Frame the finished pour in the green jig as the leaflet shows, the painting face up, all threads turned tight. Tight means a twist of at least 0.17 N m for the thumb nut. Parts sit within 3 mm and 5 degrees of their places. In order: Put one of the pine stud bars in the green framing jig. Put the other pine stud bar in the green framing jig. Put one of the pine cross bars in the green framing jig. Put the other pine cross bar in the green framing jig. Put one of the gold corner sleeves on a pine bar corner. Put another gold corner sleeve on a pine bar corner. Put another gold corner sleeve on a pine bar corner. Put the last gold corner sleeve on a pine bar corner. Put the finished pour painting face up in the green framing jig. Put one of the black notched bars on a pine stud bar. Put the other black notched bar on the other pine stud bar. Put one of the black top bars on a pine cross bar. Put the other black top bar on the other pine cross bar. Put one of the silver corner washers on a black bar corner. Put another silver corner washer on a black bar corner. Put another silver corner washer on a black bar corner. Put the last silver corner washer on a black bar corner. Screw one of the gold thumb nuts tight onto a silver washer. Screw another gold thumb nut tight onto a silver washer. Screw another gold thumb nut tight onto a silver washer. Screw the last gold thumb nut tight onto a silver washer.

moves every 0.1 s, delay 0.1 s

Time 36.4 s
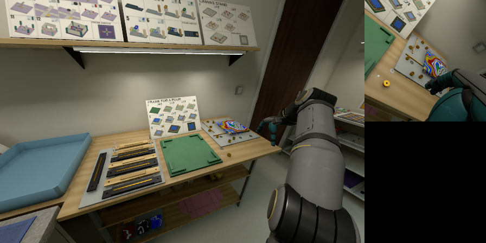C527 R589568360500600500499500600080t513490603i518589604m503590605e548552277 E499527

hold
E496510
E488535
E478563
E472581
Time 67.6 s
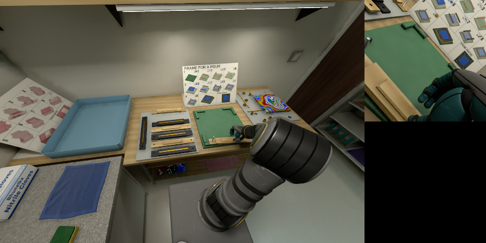C548 R573642352500600500488500599023t515524605i517559605m504561605e544544280 E491549

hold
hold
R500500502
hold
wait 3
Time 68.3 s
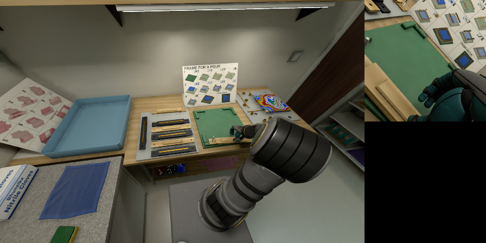C548 R573642353500600500487500599024t515524605i517560605m504561605e544544281 E491549

R498503501500503500500t498491500i500503500m500502500
R496506502500506500500t498487500i500508500m500507500
R496510502500506500500
R498513501500505500500
R499514500
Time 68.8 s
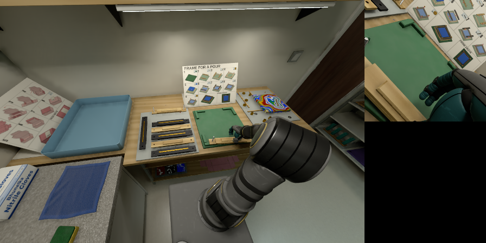C548 R572644353500600500492500600039t513514605i517566605m504566605e544544281 E491549

R500515500t500498500m500501500
R500513500
R500512501
hold
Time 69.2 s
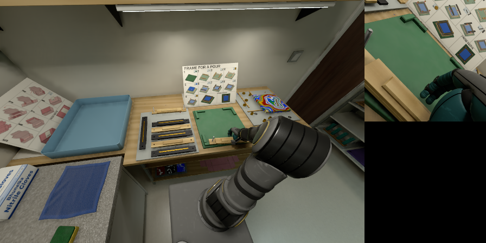C548 R572649353500600500494500600044t513511605i517568605m504568605e547545283 E491549

hold
hold
hold
R500500500t500503500i500497500m500497500
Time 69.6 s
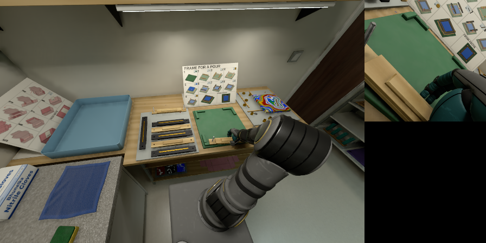C548 R572650353500600500494500600045t513510605i517568605m504568605e547545284 E491549

Rt500505500i500495500m500495500
hold
Rt500505500i500495500m500495500
Rt500505500i500495500m500495500
Ri500495500m500495500
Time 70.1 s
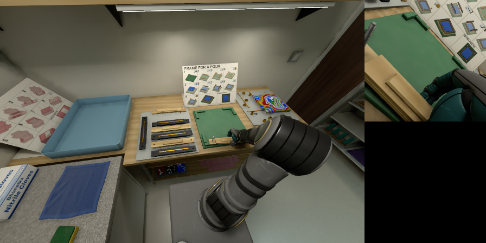C548 R572650353500600500494500600034t513515605i517563605m504563605e547545284 E491549

Rt500504499i500498499m500499499
Rt501512498i500493499m500497499
Rt502521495i500489497m500495498
Rt502523494i500486497m500493498
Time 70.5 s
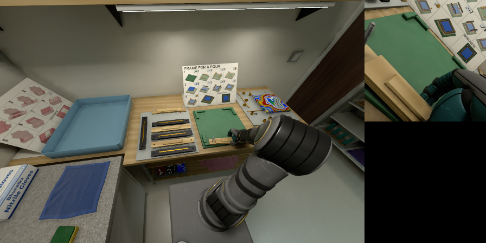C548 R572650353500600500494500600032t513517605i518561605m504561605e547545284 E491549

Rt502523494i500485496m500491498
hold
Ri499485496
hold
hold
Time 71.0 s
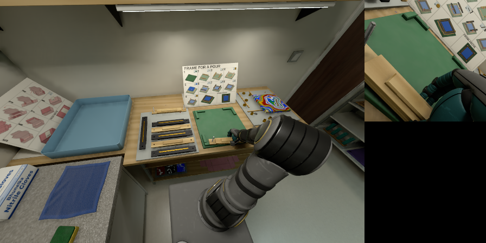C548 R572650353500600500494500600030t513517605i518560605m504561605e547545284 E491549

R499495503
R498490506500499500500
R495490511500497500500
R494494516500495500500
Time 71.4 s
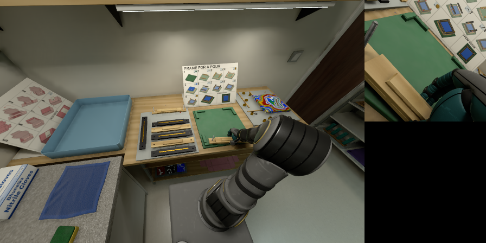C548 R572649354500600500494500600030t513517605i517560605m503561605e547545283 E491549

R492498519500494500500
R492500519500494500500
R494501513
R497500508
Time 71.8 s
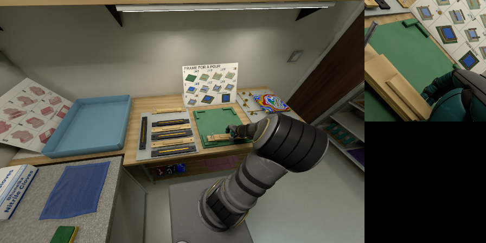C548 R569648359500600500488500599030t513517605i517560605m503561605e548546286 E491549

hold
hold
hold
R500502500500499499500
R500504500500498499500
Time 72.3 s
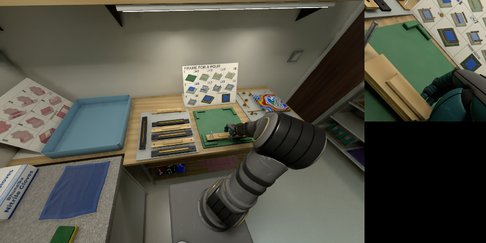C548 R569648361500600500486500599030t513517605i517560605m503561605e548546286 E491549

R500505499
R500505500
R500506500
R500507500
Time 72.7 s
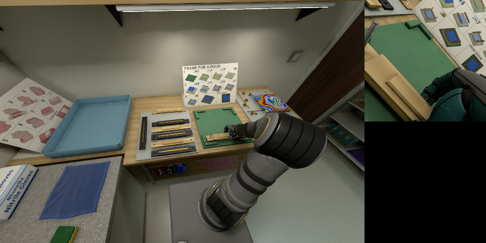C548 R569649360501600500485500599030t513517605i517560605m503561605e550547287 E491549

R500509500t501523493
R500510500
R500508500
hold
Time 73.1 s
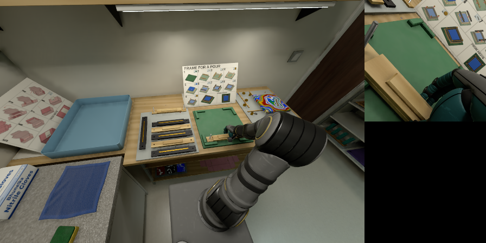C548 R569652360501600500485500599030t513518605i517560605m503561605e551547288 E491549

hold
hold
hold
R500500501t500511498i500492499m500496499
R500501501t500500501i500499500m500499500
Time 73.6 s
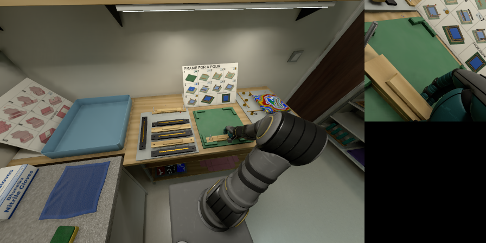C548 R569653360501600500485500599030t513518604i517560605m503561605e552548289 E491549

Rt500499500i500501500m500501500
Rt500499500i500502500m500502500
Rt500499499i500503500m500503500
R500498500t500498500i500503500m500503500
R500484500t500495500i500505500m500505500
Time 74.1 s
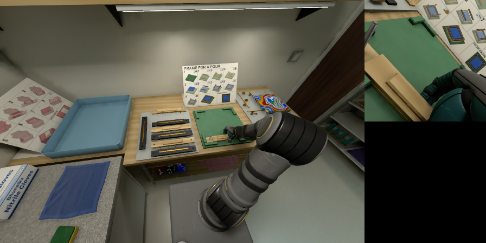C548 R569653360501600500485500599036t513515605i518563606m503563606e552548289 E491549

R499467501t500496500i500503500
R494448505t500498500m500502500
R485437510
R469442521500501500500
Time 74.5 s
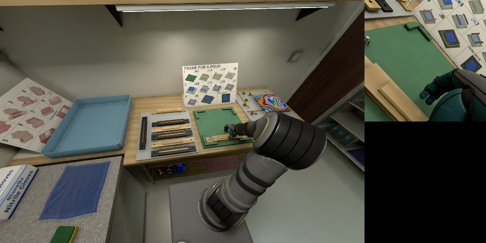C548 R568645361501600501485500599043t513511605i518567606m503567606e547545285 E491549

R453456531
R441475540
R434488545
R431496547500501501500
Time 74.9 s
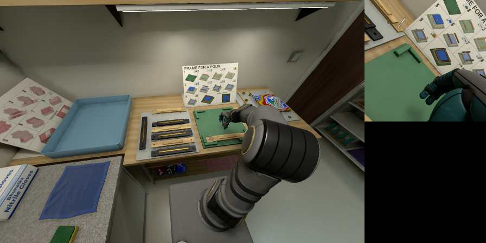C548 R556630369501600500485500599043t513511605i518567606m503567606e539543281 E491549

R429499548
R428500548
R428501548501501501500
R429501548501502501500
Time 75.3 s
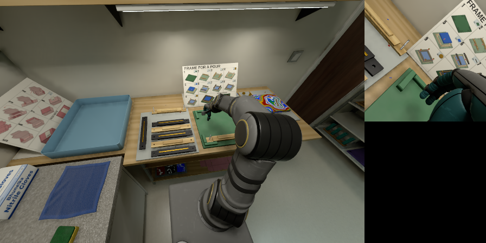C548 R531629386501600500486501599043t513511605i518567606m503567606e537546293 E491549

R429501547
R430501547
R430501547
R430501547500501500500
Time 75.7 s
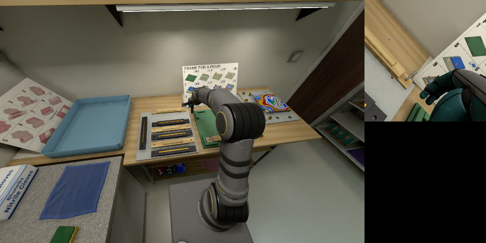C548 R511629400500600500487500599043t513511605i518567606m503567606e531551303 E491549

R430504547
R433513545
R440524541501501501500
R456535529
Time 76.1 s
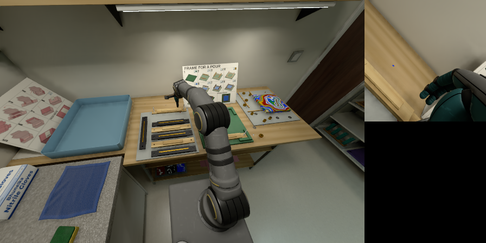C548 R489630415501600499487501599043t513511605i518567606m503567606e520565317 E491549

R474540518501501501500
R490531508
hold
hold
